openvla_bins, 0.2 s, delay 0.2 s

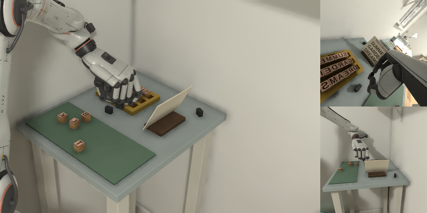R -125 -5 1278, 1 84 53, 95 15 -26, 6, tips 25 47 155, 25 85 157, 9 63 90, -14 59 80, -31 59 73. Camera 769, 6 -83 -55

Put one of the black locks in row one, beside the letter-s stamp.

141 118 139 130 95 103 0 128 128 128 128 128 128 128 128 128 128 128 128 128 128 128
